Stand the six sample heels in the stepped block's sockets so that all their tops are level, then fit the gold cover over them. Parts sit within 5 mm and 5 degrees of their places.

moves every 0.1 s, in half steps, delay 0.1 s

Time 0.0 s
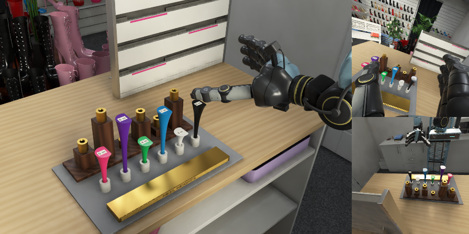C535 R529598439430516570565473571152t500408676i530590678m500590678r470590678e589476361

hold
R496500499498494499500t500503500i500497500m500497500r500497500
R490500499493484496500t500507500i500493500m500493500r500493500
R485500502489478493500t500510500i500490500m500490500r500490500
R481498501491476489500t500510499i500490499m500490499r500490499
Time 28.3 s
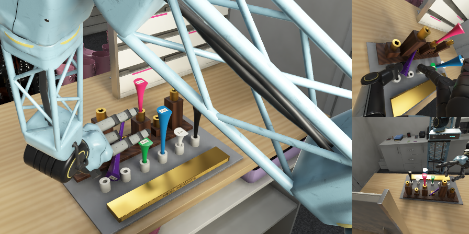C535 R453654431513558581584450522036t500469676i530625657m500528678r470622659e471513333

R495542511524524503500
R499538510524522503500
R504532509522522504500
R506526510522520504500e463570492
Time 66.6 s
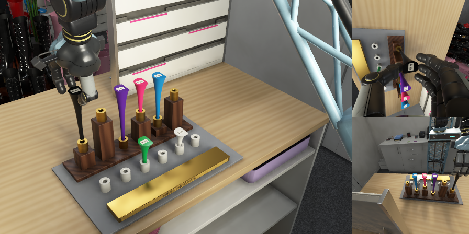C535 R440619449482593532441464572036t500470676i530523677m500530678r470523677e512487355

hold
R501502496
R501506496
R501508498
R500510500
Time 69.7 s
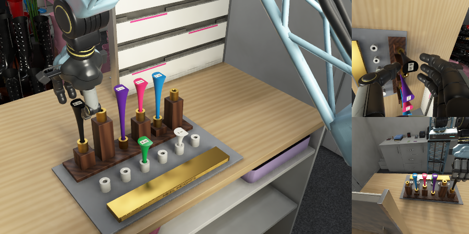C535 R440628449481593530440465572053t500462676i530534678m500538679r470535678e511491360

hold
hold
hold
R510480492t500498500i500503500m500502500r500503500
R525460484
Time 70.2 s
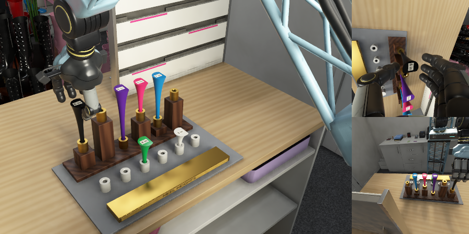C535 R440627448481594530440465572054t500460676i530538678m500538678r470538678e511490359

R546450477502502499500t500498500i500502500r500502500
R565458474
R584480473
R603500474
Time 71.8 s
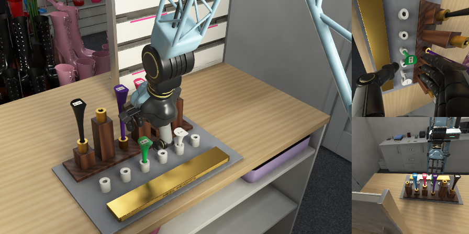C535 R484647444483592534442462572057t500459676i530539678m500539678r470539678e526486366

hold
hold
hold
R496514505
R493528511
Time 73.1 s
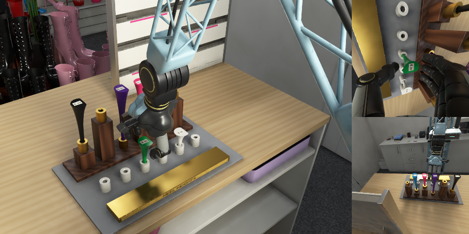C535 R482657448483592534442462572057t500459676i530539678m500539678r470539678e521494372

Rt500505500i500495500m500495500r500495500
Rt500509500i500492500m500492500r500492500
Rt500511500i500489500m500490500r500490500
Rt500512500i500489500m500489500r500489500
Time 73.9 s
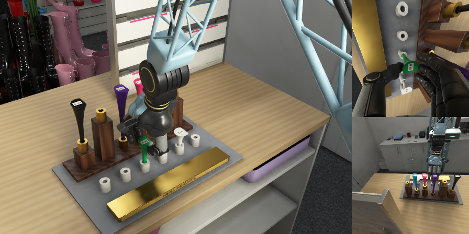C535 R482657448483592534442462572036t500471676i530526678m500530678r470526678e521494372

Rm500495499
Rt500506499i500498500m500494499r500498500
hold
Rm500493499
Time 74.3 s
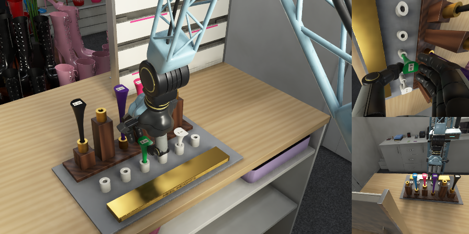C535 R482657448483592535442462572035t500473675i530525677m500531678r470525677e521494372

Ri500498500m500492499r500498500
Rt500506499
R500496500m500491498
R500478500i500499500r500499500
R500456500
R500432500
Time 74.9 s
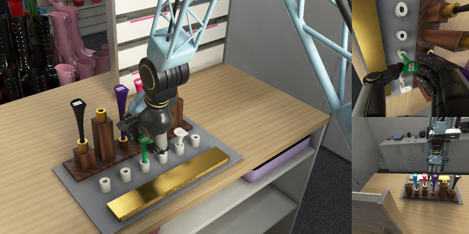C535 R482653448483592535442462572034t500473676i530523677m500531679r470523677e523491370

R500418500
R506412508t500507498i500499500m500490498r500499500
R513412520
R525418538
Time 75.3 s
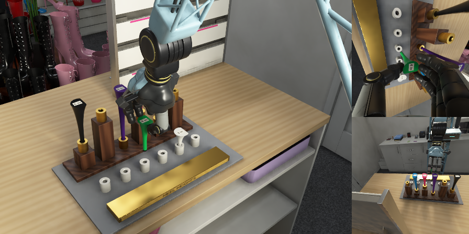C535 R483635449483592535442462572034t500473676i530522677m500531679r470522677e531482362

R538426552
R546436560
R550442566
R553454571
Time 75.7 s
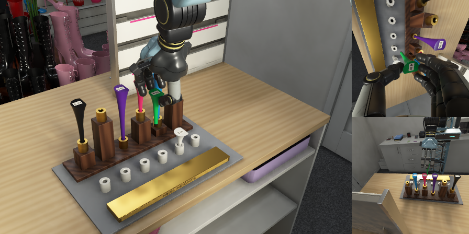C535 R492621461483592535441462572034t500473676i530522677m500531679r470522677e542479362

R558464574
R559476579
R557482580
R544490581
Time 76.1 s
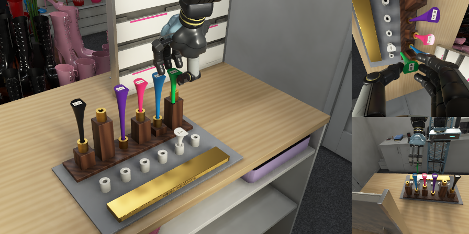C535 R504615477483592534441463572034t500473676i530522677m500531679r470522677e550481369

R528496580
R503502578
R485508570
R474512557
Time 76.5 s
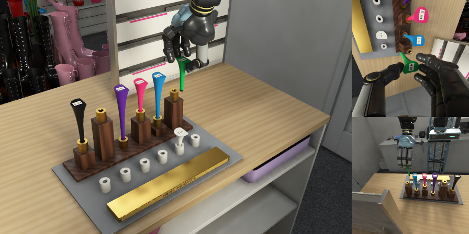C535 R506615493483593534441463572034t500473676i530522677m500531679r470522677e552488379

R473514544
R480514528
R488514513
R495508505
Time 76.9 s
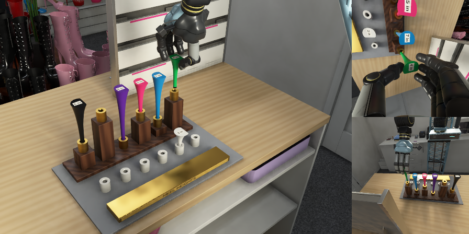C535 R502618499483592534441463572034t500473676i530522677m500531679r470522677e549493384

hold
hold
Rt500506498m500489497
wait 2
R502500501
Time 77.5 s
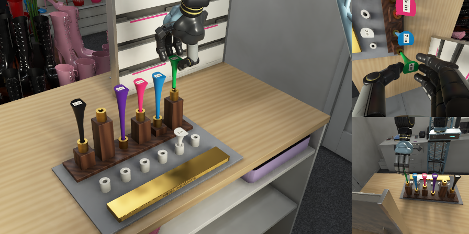C535 R501619499483592535442462572034t500473676i530522677m500531679r470522677e548494384

R502504499
R502506499
R501508498
R500508500
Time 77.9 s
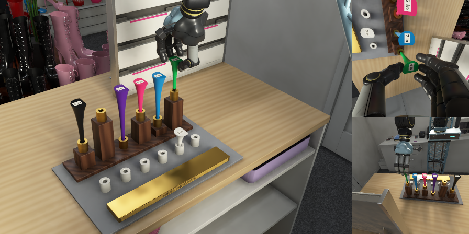C535 R502620499483592535442462572034t500473676i530522677m500531679r470522677e548494385

R500512500
R502512501
R502512501
R502510499499498502500
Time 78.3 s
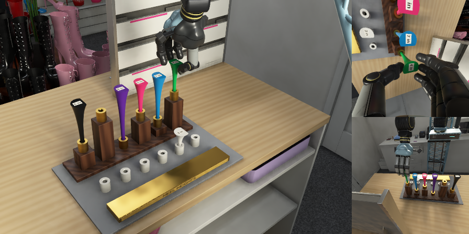C535 R502622499483592535442462572034t500473676i530522677m500531679r470522677e548495386

R501510498
R502512499
R500512500499498502500
R500512500
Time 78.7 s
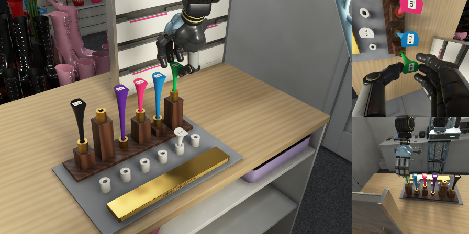C535 R502625499481592534441462571034t500473676i530522677m500531679r470522677e550496387

R502512501
R501512498
R501512498
R500510500
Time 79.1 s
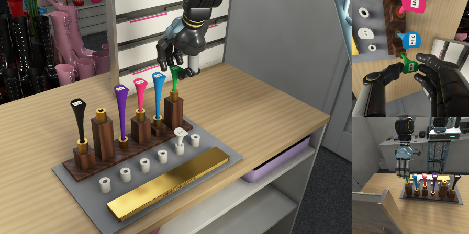C535 R502627499481592534441462571034t500473676i530522677m500531679r470522677e550497388

hold
R500500500
hold
hold
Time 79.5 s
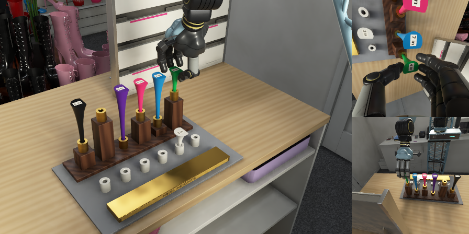C535 R502628499481592534441462571034t500473676i530522677m500531679r470522677e550497389

Rt500503499m500494498
Rt500501500m500499500
Rt500499500i500501500m500501500r500501500
hold
Rt500499500i500502500m500501500r500502500
Rt500499500i500502500r500502500
Rt500495500i500505500m500504500r500505500
Rt500492500i500510501m500507500r500510501
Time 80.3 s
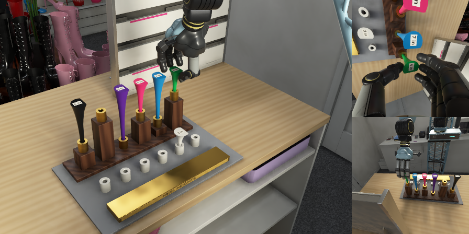C535 R502628499481592534441462571040t500470676i530525677m500534679r470525677e550497389

Rt500490500i500512501m500508500r500512501
Rm500504500
Ri500505500m500501499r500505500
Rm500498499
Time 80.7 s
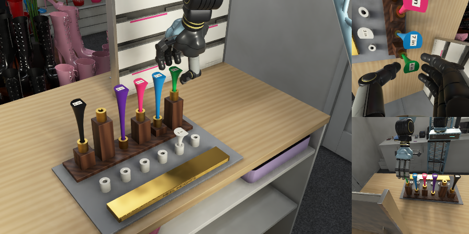C535 R502628499481592534441462571055t500461676i530536678m500540679r470535678e550497389

hold
Rr500501500
Rm500499500
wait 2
R506480487t500498500i500503500m500502500r500502500
R512460472502500501500
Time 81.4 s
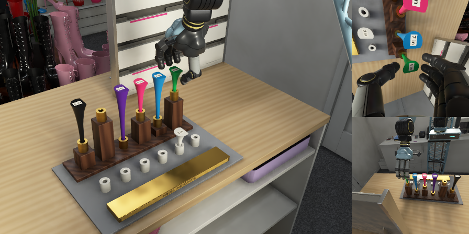C535 R502628499481592534441462571054t500460676i530537678m500538678r470537678e550496388

R520450451i500502500r500502500
R526462437
R529484425
R530508415498500501500
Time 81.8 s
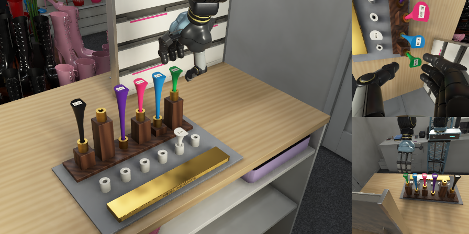C535 R506620489481592535441460570057t500459676i530539678m500540678r470539678e554486377

R529536410
R525558416499502502500
R513580429
R503590445
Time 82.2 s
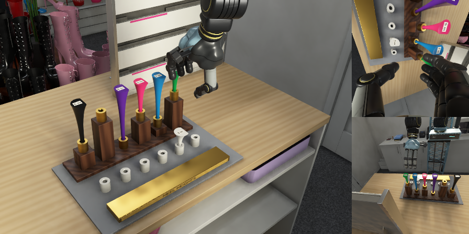C535 R512628471480591536442460571058t500459676i530539678m500540678r470539678e557483373

R494592463
R490586476
R489570489499500502500
R490556497
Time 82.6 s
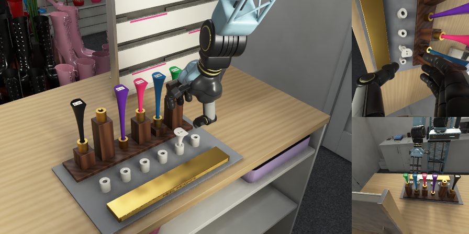C535 R510646464480591535442460571058t500459676i530539678m500540678r470539678e553490381

R493538502
R493526502
hold
hold
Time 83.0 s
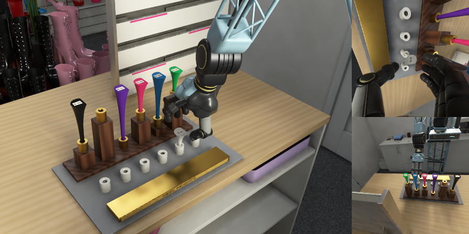C535 R509654464479591535443459571058t500459676i530539678m500540678r470539678e552493385

hold
R500500500
hold
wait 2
R496514505
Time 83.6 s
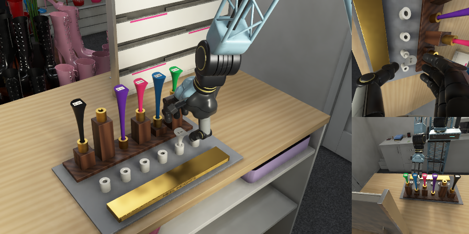C535 R509654464479591535443459571058t500459676i530539678m500540678r470539678e552493385

R493528511
R491536516
R491534516
R495528511
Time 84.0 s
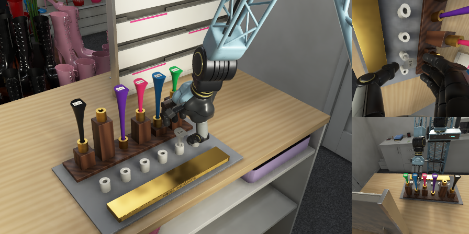C535 R507660467479591535442460571058t500459676i530539678m500540678r470539678e550499390

R496520507
R497512503
hold
R500500500
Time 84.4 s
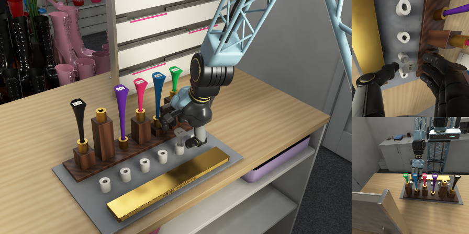C535 R507663468479591535443459571058t500459676i530539678m500540678r470539678e549501392

Rt500502500i500499500m500498500r500498500
Rt500506500i500495500m500495500r500495500
Rt500509500i500492500m500492500r500492500
Rt500511500i500489500m500490500r500490500
Rt500512500i500489500m500489500r500489500
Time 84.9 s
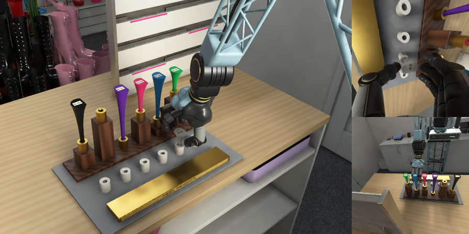C535 R507663468479591535443459571042t500466676i530532678m500532678r470532678e549501392

Rt500512500i500489500m500489500r500488500
Rt500501500i500501500m500501500r500501500
Rt500501499i500502500m500499499r500502500
Rt500504497i500502499m500496498r500502499
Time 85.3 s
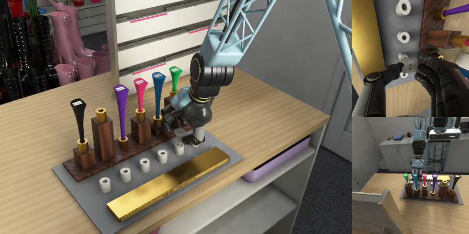C535 R507663468479591535443459571034t500472676i530527678m500530678r470526678e549501392

Rt500506497i500498499r500498499
hold
Rt500506499i500497500m500493499r500497500
Rt500505499m500492498
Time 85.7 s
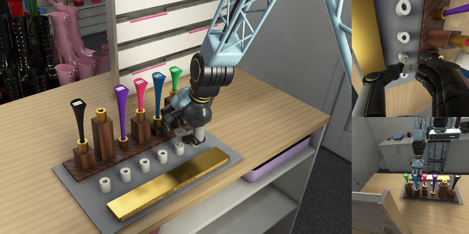C535 R507663468479591535443459571032t500474675i530524677m500530678r470524677e549501392

hold
Rt500505499i500499500m500491498
R500496500i500499500r500499500
R500478500
R500454500
R500434500
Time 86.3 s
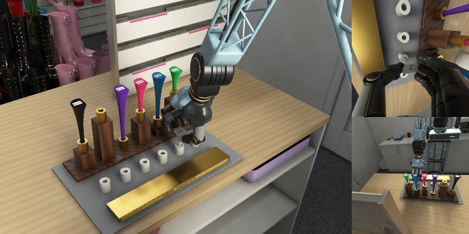C535 R506659468479591535443459571032t500474675i530522677m500529678r470522677e550498389

R497424497
R485420494
R472420488
R457418482
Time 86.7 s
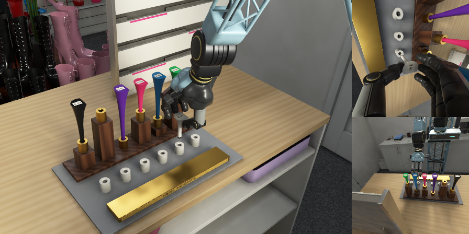C535 R505645467479591535443459571032t500474675i530522677m500529678r470522677e550489379

R446418477
R440418471
R436422468
R430430466e458470434
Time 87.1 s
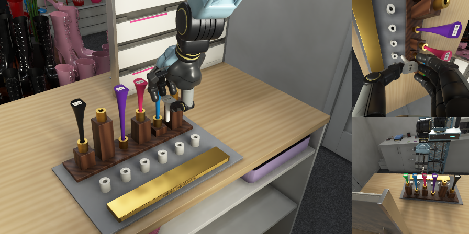C535 R494628462479591535443459571032t500474675i530522677m500529678r470522677e544480366

R425440463
R416454458
R414466460
R411480469
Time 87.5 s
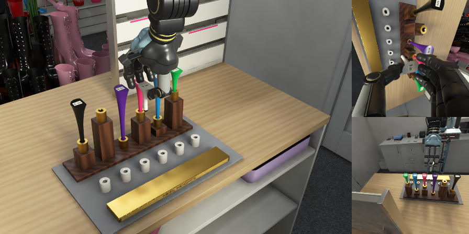C535 R478617454479591535443459571032t500474675i530522677m500529678r470522677e535477355

R411490484
R417500506
R426504527
R442512536
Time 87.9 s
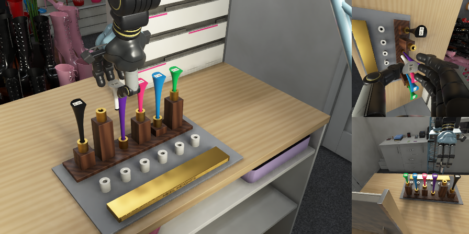C535 R460615452479591535443460571032t500474675i530522677m500529678r470522677e524481355

R459516536502500501500
R477516525
R487514515
R494508507
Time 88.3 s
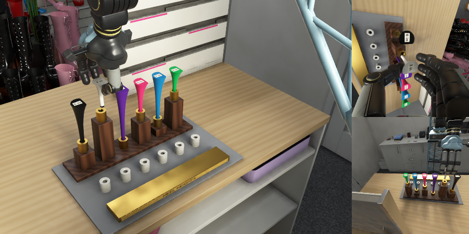C535 R452618459479591535442460571032t500474675i530522677m500529678r470522677e519486359

hold
hold
hold
hold
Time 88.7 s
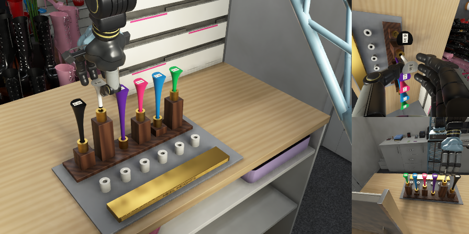C535 R452619459479591535443459571032t500474675i530522677m500529678r470522677e519486359

hold
hold
R501504498
R501508498
R501512498
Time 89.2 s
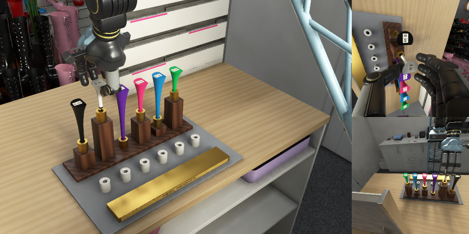C535 R452620459479591535443459571032t500474675i530522677m500529678r470522677e519486360

R501510498i500499500m500490498r500499500
R500510500
R502510501
R502512501499498502500
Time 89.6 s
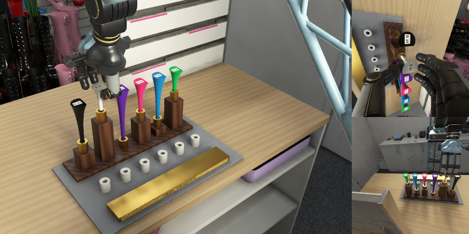C535 R452622459479591535443459571032t500474675i530522677m500529679r470521677e518487360

R502512501
R502512501499498502500
R502512501499498502500
R502512501498498501500
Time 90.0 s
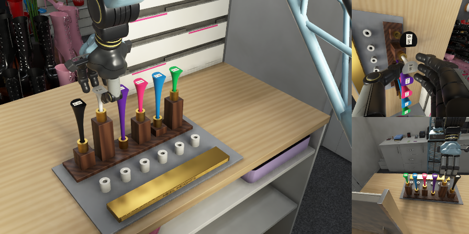C535 R452625459477591535442459570032t500474675i530522677m500529679r470521677e519488363

R504512501498498501500
R500512500
R500512500
R500510500
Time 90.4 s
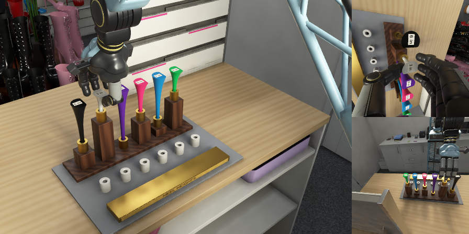C535 R452627459476591534442459570032t500474676i530522677m500529679r470521677e519489365

R502508501
hold
hold
R501500498
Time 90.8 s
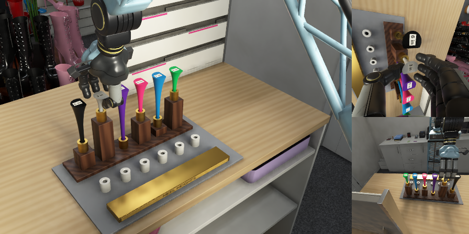C535 R452628459476591534442459570032t500474676i530522677m500529679r470521677e519489365

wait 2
Rt500505499m500492498
Rt500502500m500497499
Rt500499500m500501500
Ri500501500r500501500
Rt500499500i500502500r500502500
Rt500499500m500501500
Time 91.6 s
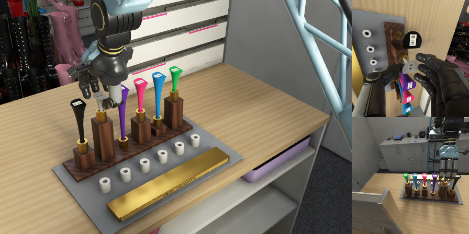C535 R452628459476591534442459570035t500472676i530523677m500531679r470522677e519489365

Rt500497500i500503500m500503500r500503500
Rt500493499i500508500m500506499r500508500
Rt500490500i500511501m500508500r500512501
Rt500491500i500511501m500507500r500512501
Rm500503500
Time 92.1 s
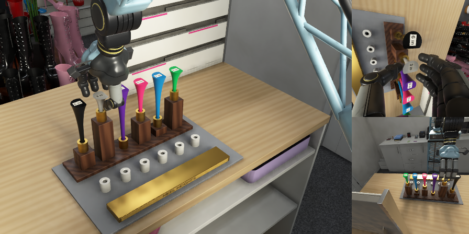C535 R452628459476591534442459570049t500465676i530532678m500537678r470532678e519489365

Ri500504500m500500499r500504500
Rt500498500m500498500
hold
Rm500499500
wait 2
R511482491t500497500i500503500m500503500r500503500
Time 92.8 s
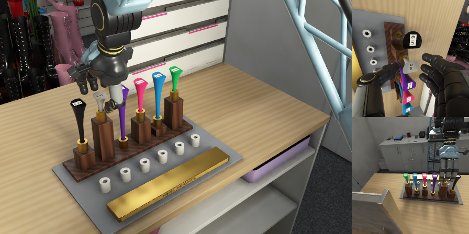C535 R452628459476591534442459570053t500461676i530537678m500537678r470537678e519489365

R522462479t500493500i500507500m500507500r500507500
R544452467498500499500t500490500i500510500m500510500r500510500
R561458459495500496500t500490500i500510500m500509500r500509500
R579474453491500493500m500506500r500506500
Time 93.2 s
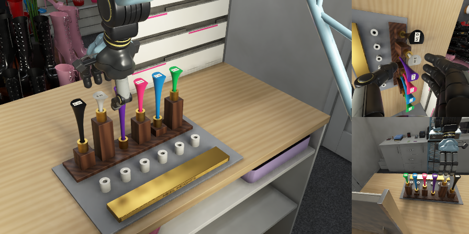C535 R460621453477592533441460571071t500452676i530546678m500546678r470546678e526482359

R591490450488500490500i500503500
R597512450484500489500
R595532456484500489500
R592552461482500489500
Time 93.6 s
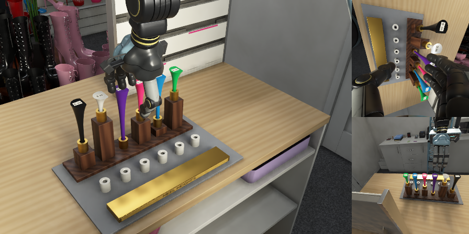C535 R480622443483595525439470573077t500449676i530549678m500549678r470549678e536477355

R584568465482500489500
R573582475482500489500
R561592482485500487500
R545598488485500487500
